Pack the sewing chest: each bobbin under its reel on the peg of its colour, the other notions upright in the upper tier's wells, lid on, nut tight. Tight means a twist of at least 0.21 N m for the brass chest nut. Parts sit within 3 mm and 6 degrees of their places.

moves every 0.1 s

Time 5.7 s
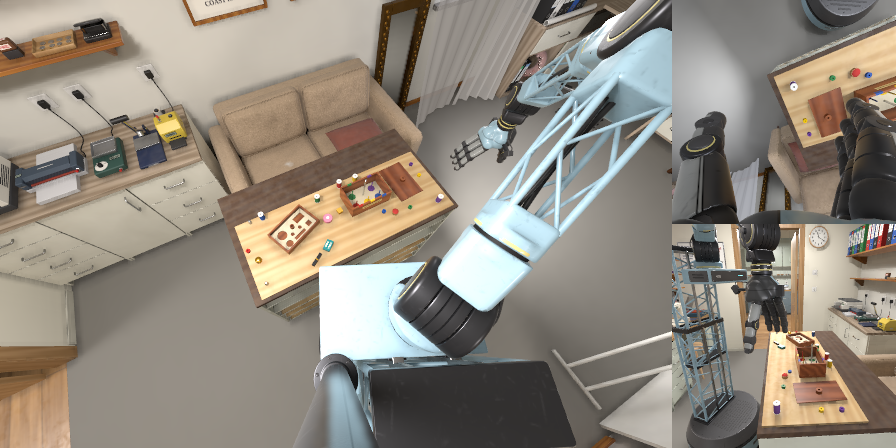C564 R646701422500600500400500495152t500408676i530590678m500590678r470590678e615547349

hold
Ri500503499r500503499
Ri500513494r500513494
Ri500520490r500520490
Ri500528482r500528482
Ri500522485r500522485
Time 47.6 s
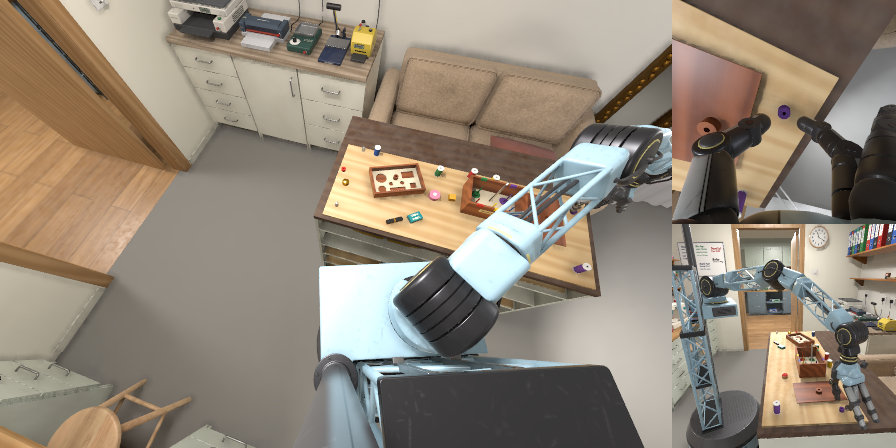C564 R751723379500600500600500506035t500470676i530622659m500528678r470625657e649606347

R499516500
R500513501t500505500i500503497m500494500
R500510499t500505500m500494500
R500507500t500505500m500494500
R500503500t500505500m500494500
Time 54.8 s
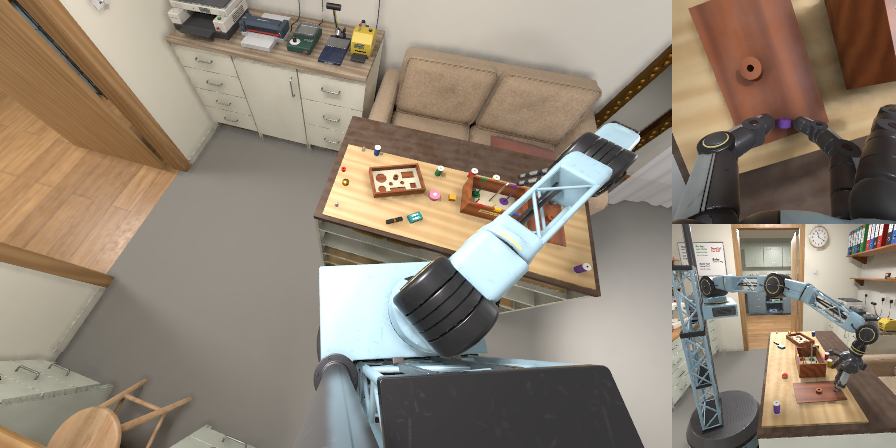C564 R723726392480594473420500560025t500475676i530622660m500523678r470625657e649618349

R500507500500500500500t500505500m500495500
Rt500505500m500495500
Rt500505500m500495500
Rt500505500m500495500
Rt500502499i500502498m500496498r500498501
Rt500503499i500499500m500496498r500494505
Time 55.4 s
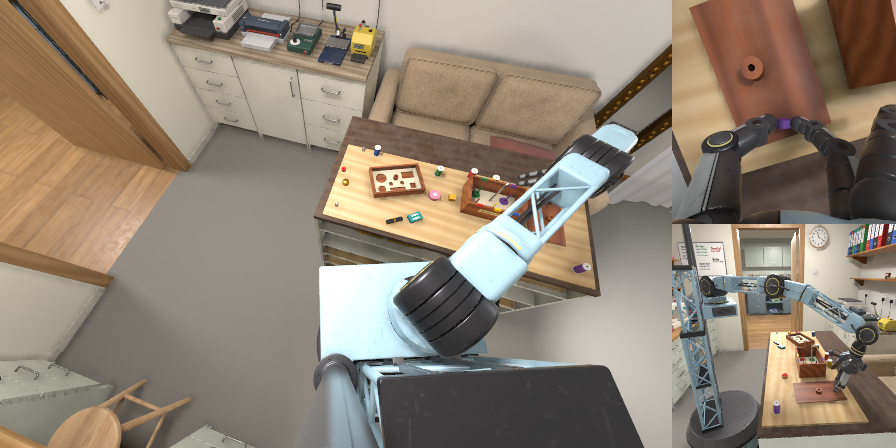C564 R723726392480594472420501560016t500479676i530622660m500518679r470624657e649619349

Rt500505499i500498502m500494498r500493506
Ri500498502m500495499r500494505
Ri500499500r500493505
Ri500499500r500493505
hold
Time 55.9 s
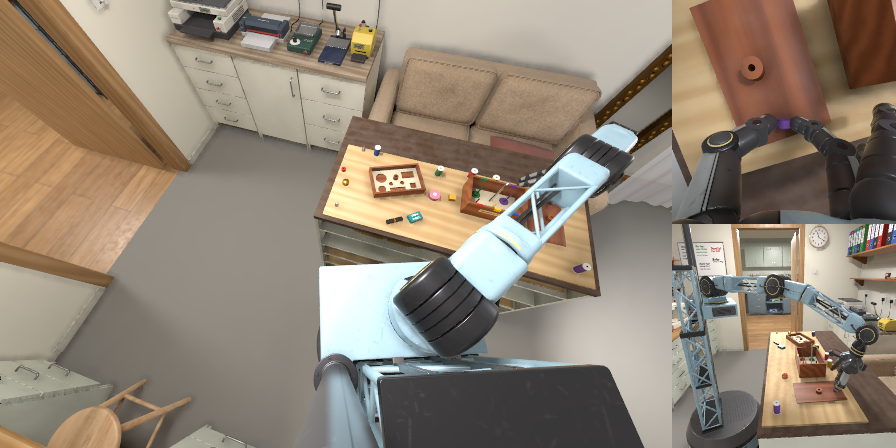C564 R723726392480594472420501560016t500479676i530616664m500518678r470614665e649619349

Ri500494504r500496503
hold
hold
R498498501
R498489501
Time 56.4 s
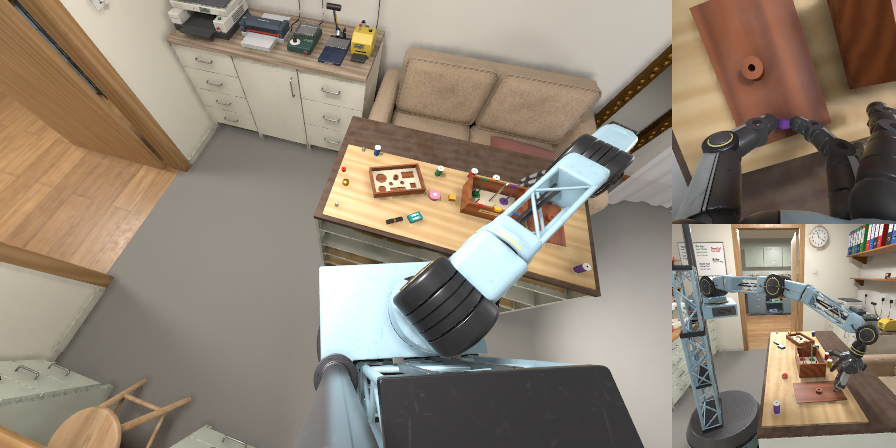C564 R723726392480594472420501560015t500479676i530611667m500518678r470611668e649619349

R497474498501500500500
R496462493502500499500e494447500
R493462488504500498500e489434499
R491470484505500497500e487434496
R490476481506501496500e488436491
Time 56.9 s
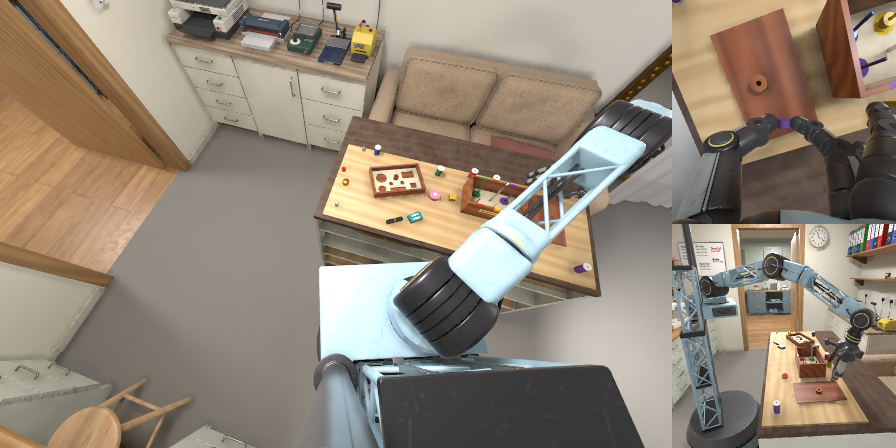C564 R721712388483596477420500560015t500480676i530611668m500518679r470611668e645593349

R488480477507501495500e488437485
R486484473508500495500e488439480
R484488470509500494500e487441476
R482491468511500493500e487443472
R480494465512500493500
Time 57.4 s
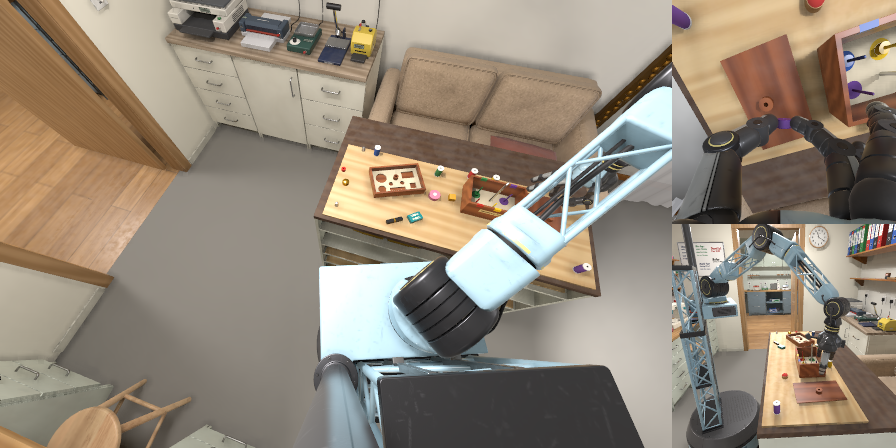C564 R714705376493599492421499561015t500480676i530611668m500518679r470611668e639563339

R479497462512500492500
R479501459512501492500
R478505460512500492500
R480506462512500492500
R482507467511500493500
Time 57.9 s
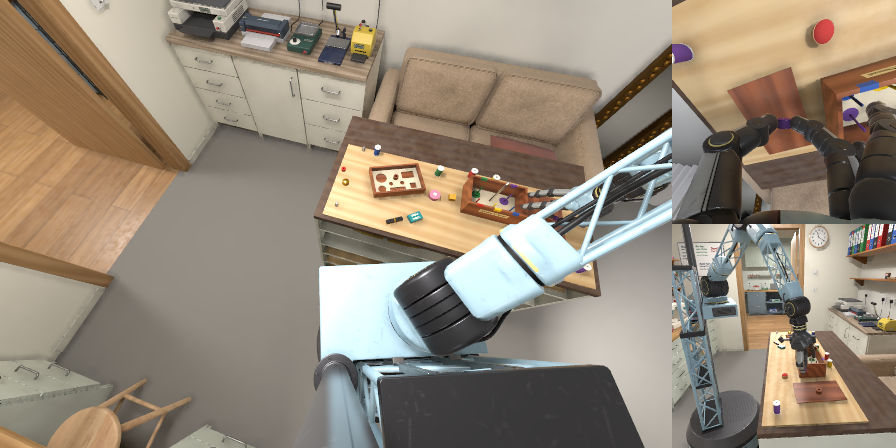C564 R704706357508599512421499561015t500480676i530611668m500518679r470611668e637543317

R485508472509500494500
R486508475508500495500
R487509477508500495500
R488509477508500496500
R488511477507500496500
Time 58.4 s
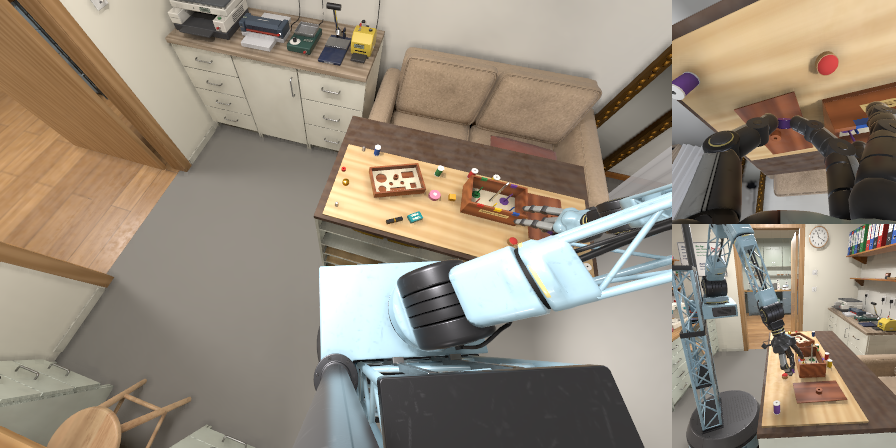C564 R697710345518595526421498561015t500480676i530611668m500518679r470611668e644540293

R489511478507500496500
R487514478508500495500
R488515477508500495500e519522438
R488518476508500495500e518526442
R487524477509499495500e519533444
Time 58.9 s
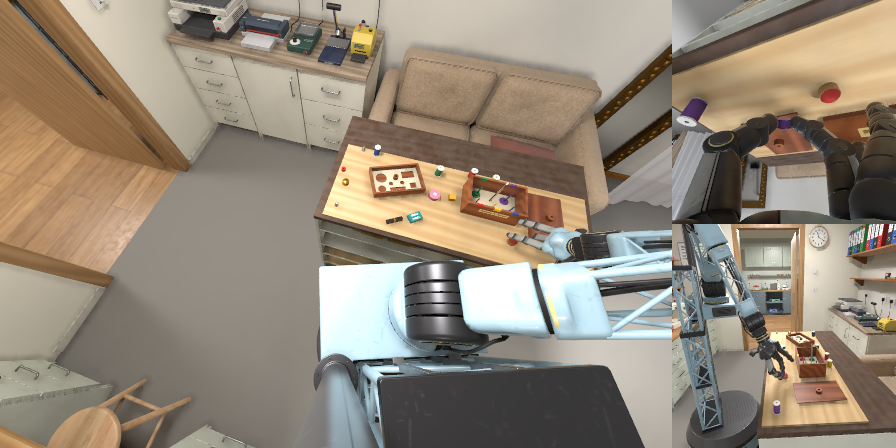C564 R691716334526589537421498561015t500480676i530611668m500518679r470611668e652548266

R487528479508500496500e520538448
R492524486506500497500e516533463
R496517494e510523481
R498513499
R499511499
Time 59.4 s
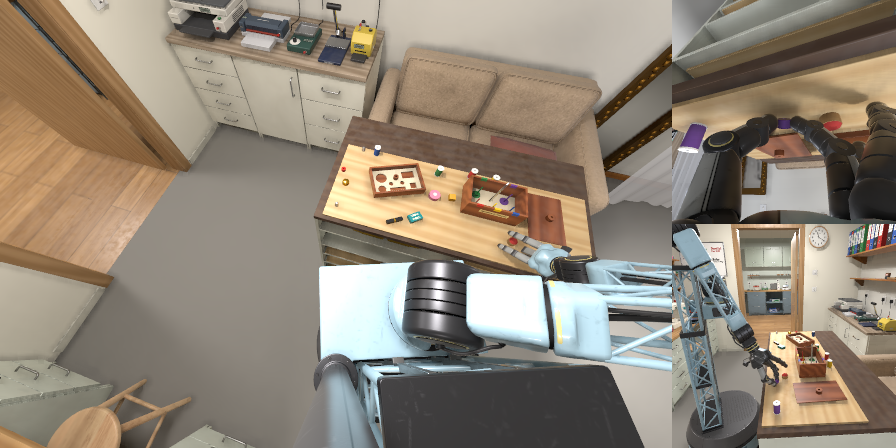C564 R688726328530585544420497560015t500480676i530611668m500518679r470611668e659561251

R500509499
R500506500e503503504
Re502502505
hold
hold
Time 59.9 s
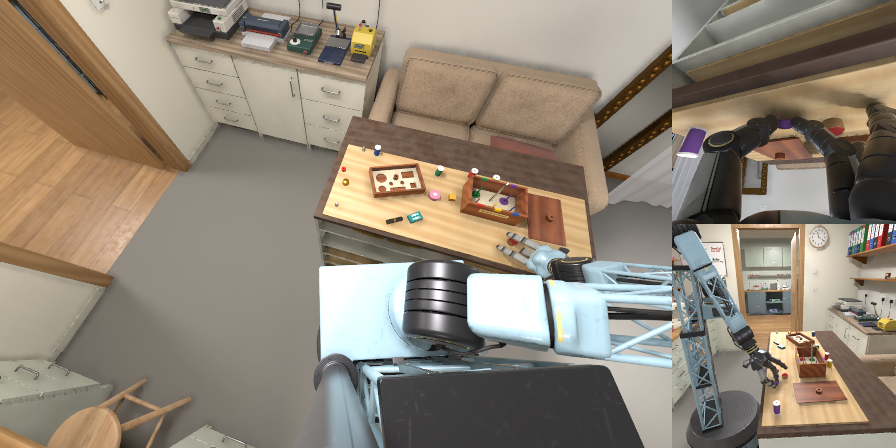C564 R688728327530585544420497560015t500481676i530611668m500519679r470611668e660563253

R499504501t500502499m500496498
Rt500501500m500499500
Rt500499500m500501500
hold
Rt500498500
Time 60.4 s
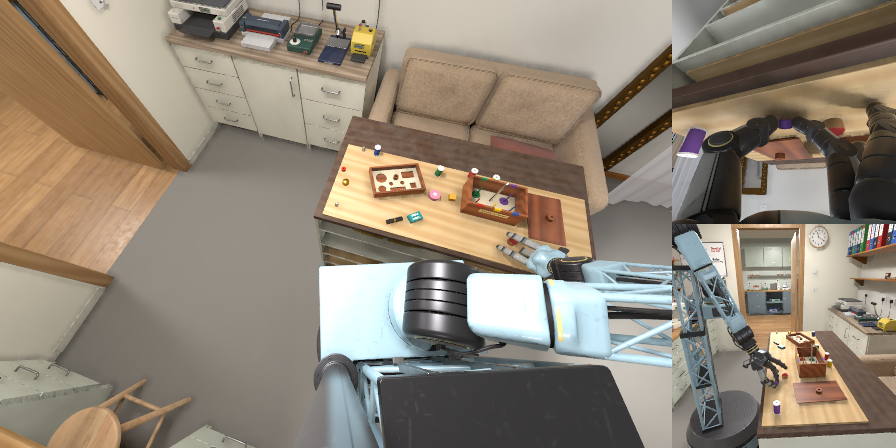C564 R688728328531585544420497560017t500481675i530611668m500521679r470611668e660563253

Rt500498501m500500499
Rt500494501m500503500
Rt500490501i500506496m500507499r500506496
Rt500488501i500510493r500510493
Rt500487501i500511492m500503499r500511492
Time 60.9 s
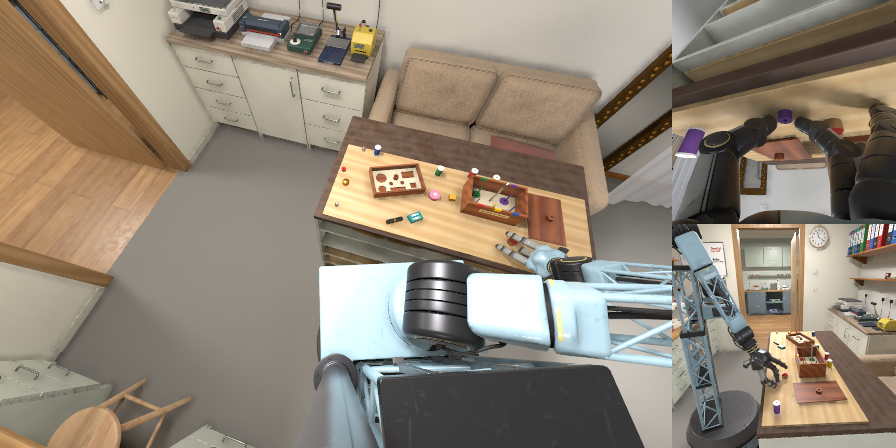C564 R688728328530585544420497560025t500478674i530615664m500526678r470615665e660563253

Rt500487502i500508494r500508493
R501503499t500488502i500505496m500499500r500505496
Rt500489502r500502498
Rr500505496
Rt500491503i500501499
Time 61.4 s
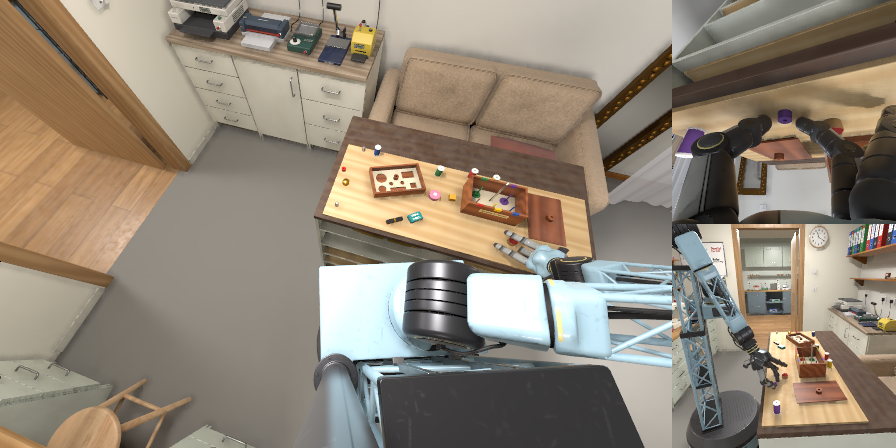C564 R688728328530585544420497560032t500471674i530624658m500526678r470622659e660563253

Rr500503497
hold
Rt500491503m500502500
R501497499
R501488499t500490503
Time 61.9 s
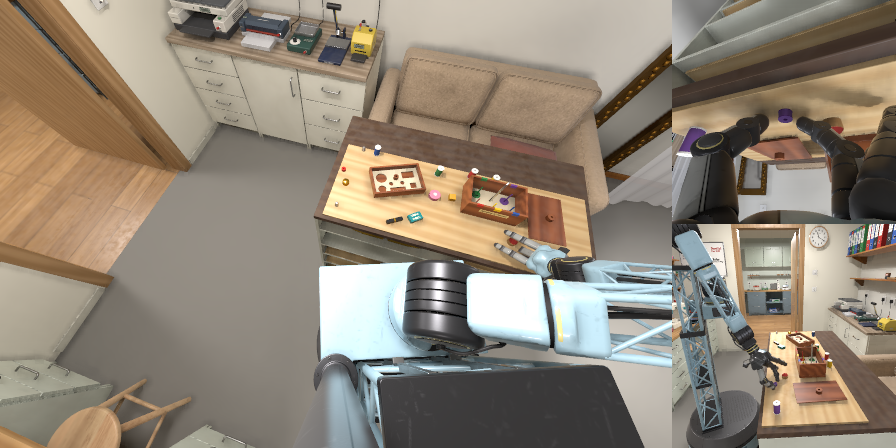C564 R688727327530585544420497560039t500465677i530625657m500528678r470625657e660562253

R501484500497502504500t500496501
R500486501494505508500t500504499e488472530
R501489503491507510500t500507498e487471546
R501491502490508511500
R501490502489507511500
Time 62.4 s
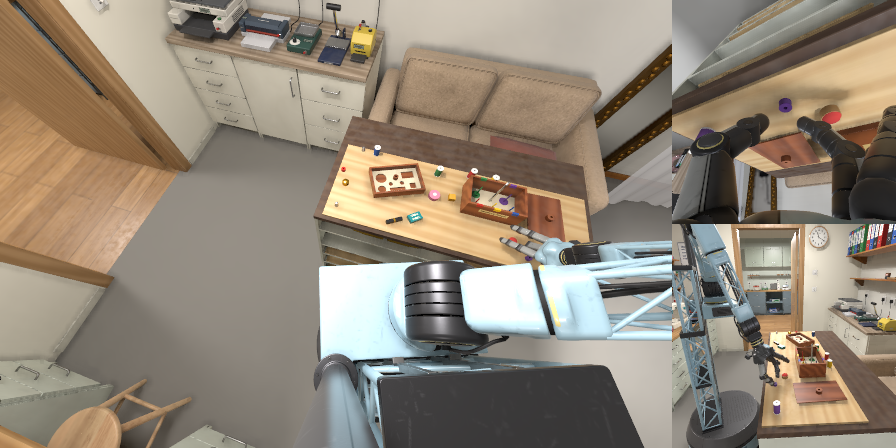C564 R688722328521593531427493568037t500468676i530625657m500528678r470625657e654550268

R501493503489507510500
R502496503490507509500
R502499502490508508500t500501500
R502499501489507508500e484496557
R501499503489507508500
